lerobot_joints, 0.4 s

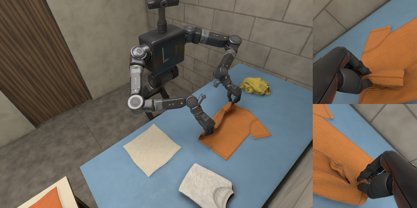R joints 58 38 -70 98 30 -64 55, 552 -137 874, 10 1 -100, 99 14 10, 0, tips 14 36 125, 23 49 125, 3 52 126, -13 47 122, -27 49 109. L joints 77 41 -96 109 29 -77 93, 512 159 889, 11 2 -99, -97 -21 -12, 0, tips 15 -36 126, 23 -50 126, 3 -49 127, -13 -47 121, -28 -49 109. Torso joints 322. Base. Camera 901 -694 1712, -61 39 -69, 61 79 -9
{"right_j1.pos": 57.8, "right_j2.pos": 37.7, "right_j3.pos": -70.4, "right_j4.pos": 98.4, "right_j5.pos": 30.2, "right_j6.pos": -64.3, "right_j7.pos": 55.2, "right_grip.pos": 0, "right_thumb_x.pos": 14.1, "right_thumb_y.pos": 36.1, "right_thumb_z.pos": 125.1, "right_index_x.pos": 22.8, "right_index_y.pos": 49.2, "right_index_z.pos": 125.3, "right_middle_x.pos": 3.4, "right_middle_y.pos": 51.7, "right_middle_z.pos": 125.7, "right_ring_x.pos": -13.0, "right_ring_y.pos": 47.5, "right_ring_z.pos": 121.9, "right_little_x.pos": -27.2, "right_little_y.pos": 49.2, "right_little_z.pos": 109.1, "left_j1.pos": 76.5, "left_j2.pos": 40.6, "left_j3.pos": -96.3, "left_j4.pos": 109.5, "left_j5.pos": 29.2, "left_j6.pos": -77.4, "left_j7.pos": 93.1, "left_grip.pos": 0, "left_thumb_x.pos": 15.2, "left_thumb_y.pos": -35.6, "left_thumb_z.pos": 125.7, "left_index_x.pos": 22.5, "left_index_y.pos": -50.3, "left_index_z.pos": 125.7, "left_middle_x.pos": 3.2, "left_middle_y.pos": -49.4, "left_middle_z.pos": 126.6, "left_ring_x.pos": -12.6, "left_ring_y.pos": -46.8, "left_ring_z.pos": 121.2, "left_little_x.pos": -28.0, "left_little_y.pos": -49.1, "left_little_z.pos": 109.4, "t1.pos": 322.3, "forward.pos": 0.0, "left.pos": 0.0, "turn_left.pos": 0.0}

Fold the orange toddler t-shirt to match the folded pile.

{"right_j1.pos": 56.1, "right_j2.pos": 42.7, "right_j3.pos": -71.0, "right_j4.pos": 108.4, "right_j5.pos": 27.2, "right_j6.pos": -67.1, "right_j7.pos": 59.9, "right_grip.pos": 0, "right_thumb_x.pos": 17.1, "right_thumb_y.pos": 57.1, "right_thumb_z.pos": 117.5, "right_index_x.pos": 20.3, "right_index_y.pos": 37.9, "right_index_z.pos": 120.2, "right_middle_x.pos": 4.0, "right_middle_y.pos": 45.8, "right_middle_z.pos": 122.6, "right_ring_x.pos": -13.0, "right_ring_y.pos": 47.4, "right_ring_z.pos": 121.9, "right_little_x.pos": -27.1, "right_little_y.pos": 49.1, "right_little_z.pos": 109.1, "left_j1.pos": 78.6, "left_j2.pos": 43.9, "left_j3.pos": -96.4, "left_j4.pos": 116.9, "left_j5.pos": 29.7, "left_j6.pos": -79.9, "left_j7.pos": 93.2, "left_grip.pos": 0, "left_thumb_x.pos": 16.8, "left_thumb_y.pos": -55.5, "left_thumb_z.pos": 118.8, "left_index_x.pos": 20.4, "left_index_y.pos": -40.0, "left_index_z.pos": 121.9, "left_middle_x.pos": 4.3, "left_middle_y.pos": -42.4, "left_middle_z.pos": 122.9, "left_ring_x.pos": -12.6, "left_ring_y.pos": -46.6, "left_ring_z.pos": 121.1, "left_little_x.pos": -28.0, "left_little_y.pos": -49.1, "left_little_z.pos": 109.4, "t1.pos": 322.4, "forward.pos": -0.1, "left.pos": -0.1, "turn_left.pos": 0.0}
